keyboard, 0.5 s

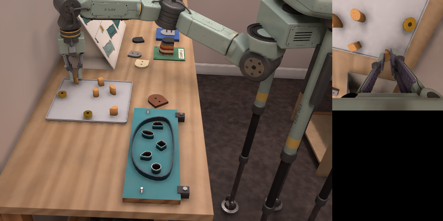R -281 643 1034, 0 100 0, -97 0 -25, 14. Base. Camera 687, 3 60 80, 100 -6 0

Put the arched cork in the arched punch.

> d22 r58 s18 k1 e8 j5 x5
